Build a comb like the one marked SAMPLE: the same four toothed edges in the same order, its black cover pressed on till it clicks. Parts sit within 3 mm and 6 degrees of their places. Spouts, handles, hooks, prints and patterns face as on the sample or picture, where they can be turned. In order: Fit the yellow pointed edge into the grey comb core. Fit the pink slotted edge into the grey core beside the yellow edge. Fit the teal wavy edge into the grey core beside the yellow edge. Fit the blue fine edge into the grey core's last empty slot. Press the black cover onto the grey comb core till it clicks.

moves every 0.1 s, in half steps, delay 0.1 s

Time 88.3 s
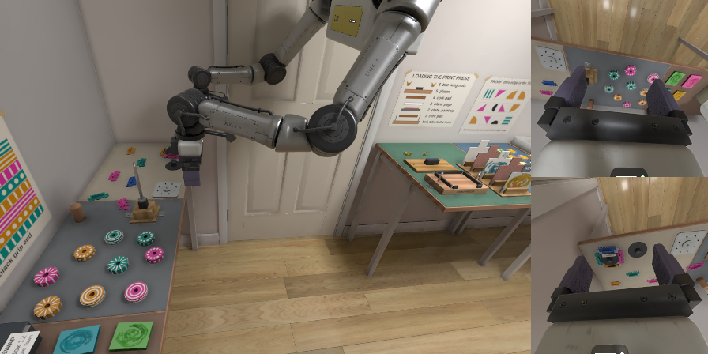C533 R441612518500600500516500401094e512561557 L460599400500600500515500401094e540555384

hold
B501500503
B502500509
B504500519
B506500529
B509500538
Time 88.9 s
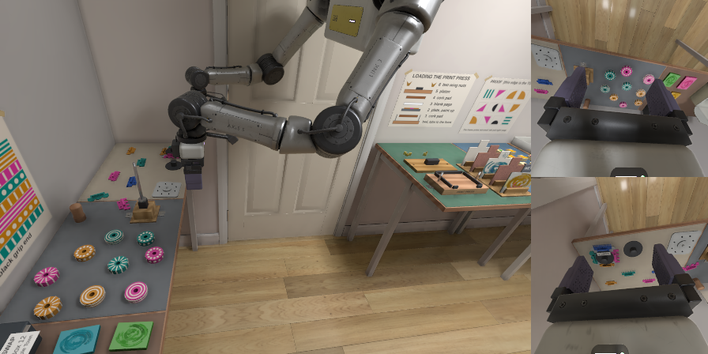C533 R438612510500600500521500402094e507561553 L463599393500600500521500402094e544555382

B511499546
B513499554
B514499561
B516497567
B517496573
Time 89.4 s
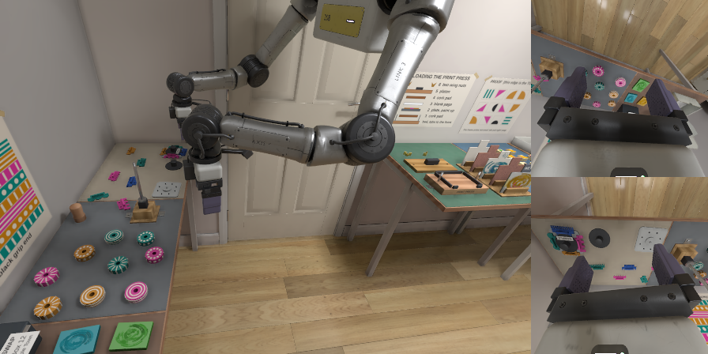C533 R429612479500600500540500409094e488561535 L478599370500600500540500408094e559555375

B518495577
B519494580
B519493582
B519491583
B518490582
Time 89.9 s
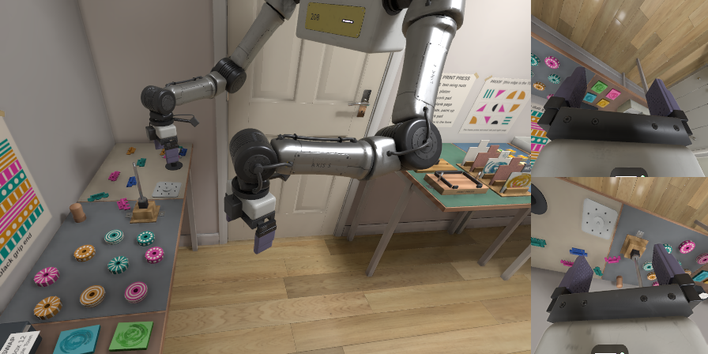C533 R427611439500600500563500422094e471561512 L502599347500600500563500422094e577555373

B517490580
B516489578
B514488575
B513488570
B511489564
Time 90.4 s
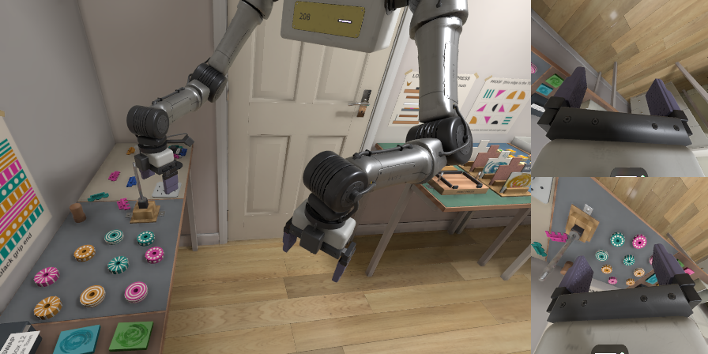C533 R435612400500600500583500444094e456561482 L534599333500600500583500444094e599555380

B509490557
B507492550
B506493541
B504494533
B503495524
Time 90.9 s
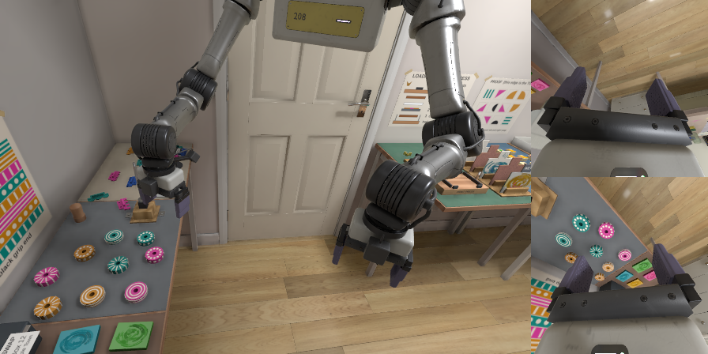C533 R447612378500600500592500461094e452561460 L557599331500600500592500460094e612555390

B502497514
hold
hold
hold
hold
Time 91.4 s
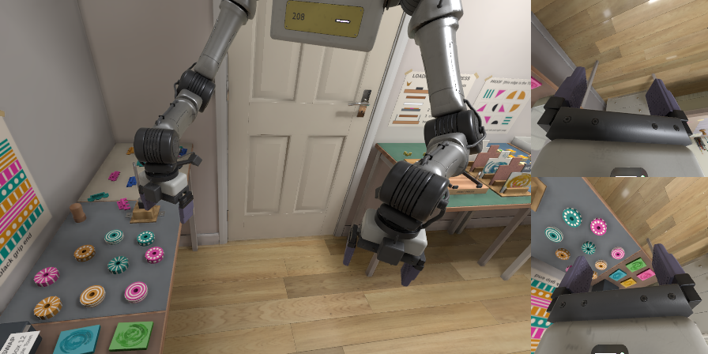C533 R449612374500600500593500464094e451561456 L561599331500600500593500464094e614555392

hold
R500506500 L500506500
R500518500e500518500 L500518500e500518500
R500534500e500536500 L500534500e500536500
R500546502e500546500 L500548502e500546500
R500552500e502544500 L500552500e500544502
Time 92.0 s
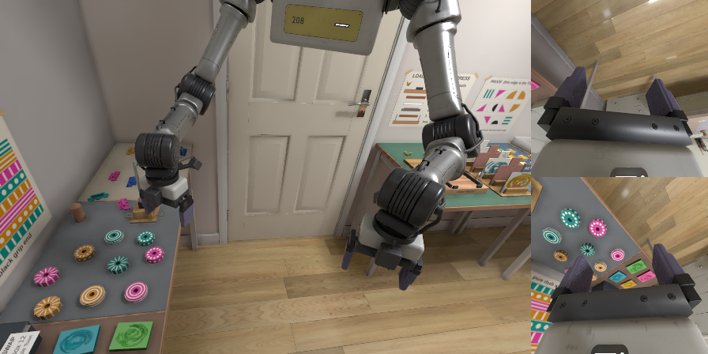C533 R449617374500600500593500464094e451567456 L561605331500600500593500464094e614561392

R500550500e502542498 L500550500e500544502
R500544500e500542500 L500542500e500542500
R500540500e500542500 L500540500e500542500
R500540500e500542500 L500540500e500542500
R500540500e500542500 L500542500e500542500
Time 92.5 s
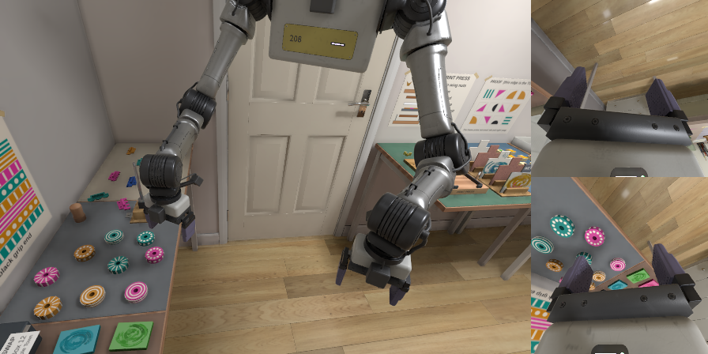C533 R449628374500600500593500464094e452576456 L560616331500600500593500464094e614570393

R500538500e498542500 L500538500e500542500
R500528500e496540500 L500528500e502540498
R500514500e498524500 L500514500e502524498
hold
hold
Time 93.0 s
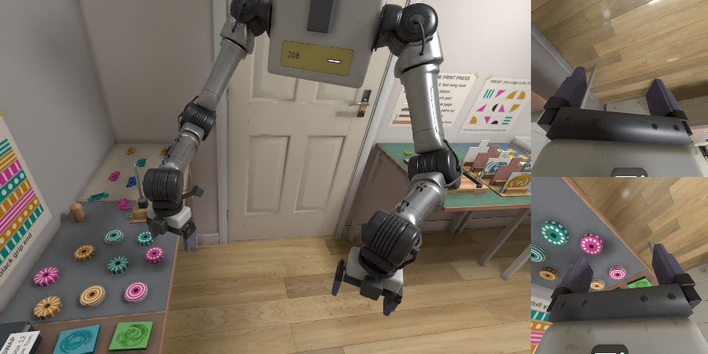C533 R449636374500600500593500464094e451586456 L561624331500600500593500464094e614580392

hold
hold
R496500516502498500460
R491500539502498498460
R480502580504494499460
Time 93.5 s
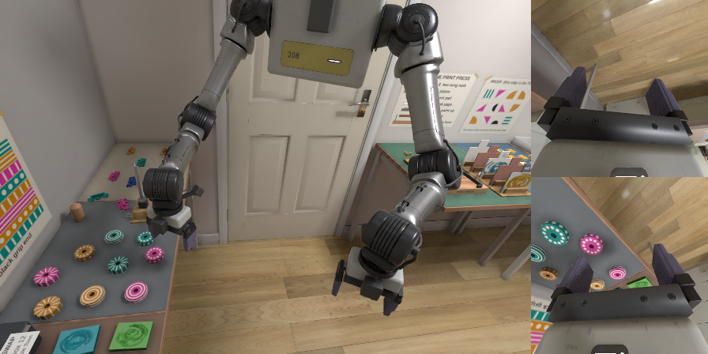C533 R449636376500600501593501464094e450586459 L561624331500600500593500464094e614580392

R469506617508490497500
R460506642511488495500
R455506650513488496460
R451508651513488496460
R447508649513488496460
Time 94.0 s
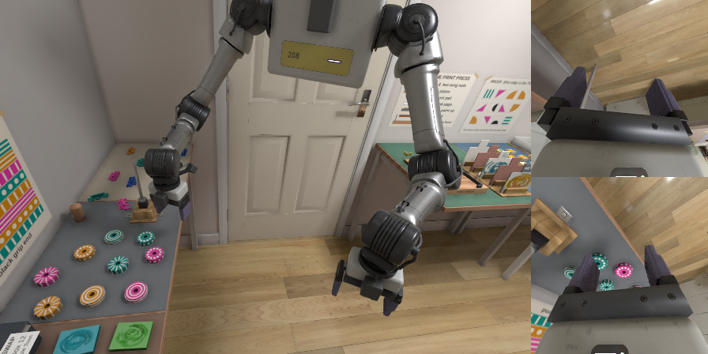C533 R440637405502600508596500472067e440588483 L561624331500600500593500464094e614580392

R444510644512488498462
R440512640512488498500
R439512635512488498500
R435512631512488498500
R434514627512488498500
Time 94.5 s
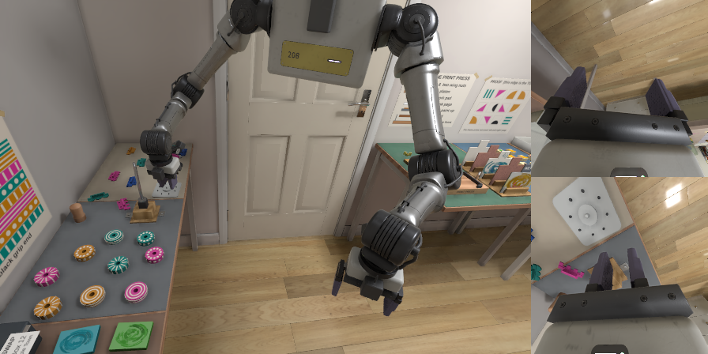C533 R424640443503598519599500483022e429577514 L561624331500600500593500464094e614580392

R430516624512488498500
R426516620512488500500
R423516615510488499500
R422514611512488500500
R418514609512488500500
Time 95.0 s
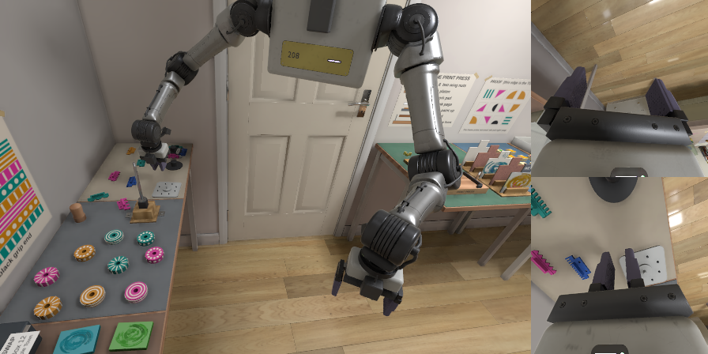C533 R402644479501595530600500496020e420557533 L561624331500600500593500464094e614580392

R415514602512488501500
R413512600512488501500
R409512595512486501500
R406510591512486501500
R404508587512488501500
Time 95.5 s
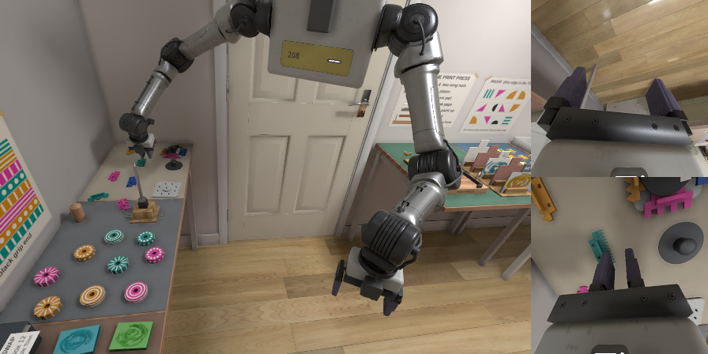C533 R381647503497592539600500506020e416551535 L561624331500600500593500464094e614580392

R403506583512488501500
R410506571510488501500
R422506557510490501500
R445506539508494503500
R465504522504496502500
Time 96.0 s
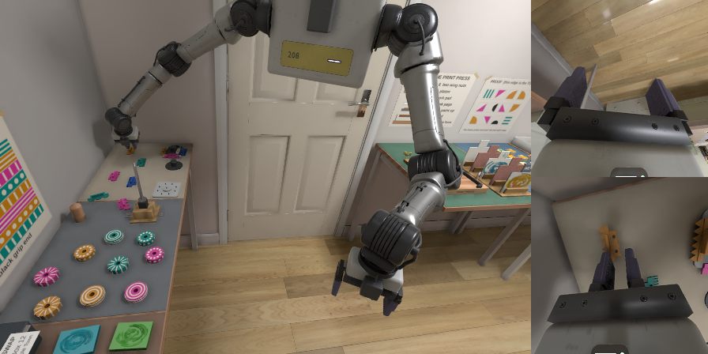C533 R356649523492588548599500517020e415554528 L561624331500600500593500464094e614580392

R483502510
hold
hold
R500502500
hold
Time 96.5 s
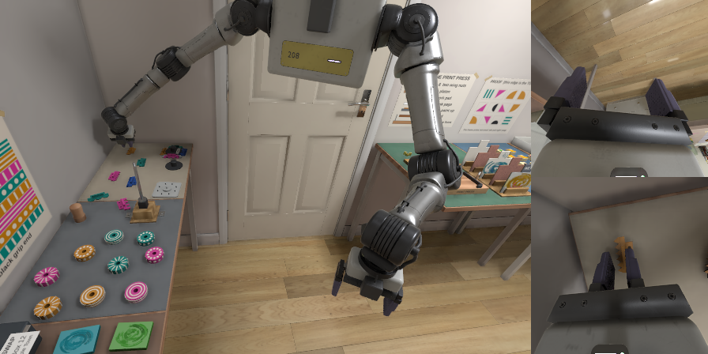C533 R351649526491587549598500519020e415557525 L561624331500600500593500464094e614580392

hold
hold
R504506499
R506514501500502500500
R508522503
R506526503500502500494
